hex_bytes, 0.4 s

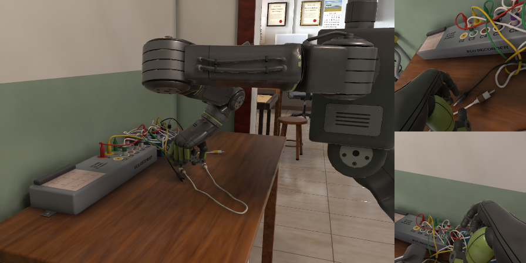R -8 121 1017, -50 76 -42, -86 -39 33, 13, tips 17 27 106, 17 67 108, 6 44 75, -10 40 66, -22 39 60. L -24 301 848, -3 100 7, 93 0 37, 13, tips 17 -27 107, 17 -67 108, 6 -43 74, -10 -40 66, -21 -39 59. Base. Camera 333, 0 23 97, 100 -1 0

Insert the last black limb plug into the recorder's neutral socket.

804800802800800800DD98008008008008008008008008008008008008008008007ED7EE81E8038007D5DDE800800800800800800800800800800800800800800800800800800
